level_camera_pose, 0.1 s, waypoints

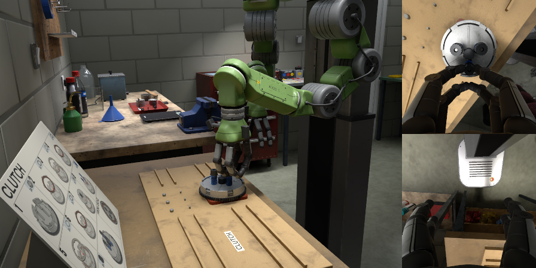R 197 374 1285, 0 100 0, 38 0 -93, 126, tips 18 -74 147, 18 74 147, -18 74 147, -18 -74 147. L 75 343 866, 0 100 0, 72 0 70, 12, tips 19 14 147, 18 -14 146, -18 -5 143, -18 5 143. Base. Camera 430, -1 26 97, 100 4 0
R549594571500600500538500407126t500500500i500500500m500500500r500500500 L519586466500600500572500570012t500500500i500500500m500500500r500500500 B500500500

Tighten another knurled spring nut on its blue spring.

L518586466500600500580500561000t499475487i500535480m500523485r500477486
